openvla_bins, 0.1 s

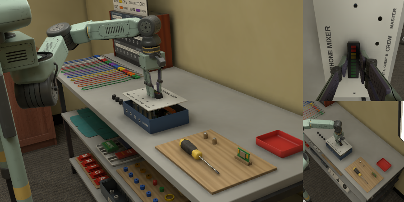R 12 -38 1460, 8 94 34, -89 22 -40, 24. Base. Camera 576, -8 -94 -34

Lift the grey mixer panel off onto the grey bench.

137 127 123 128 128 128 28 128 128 128
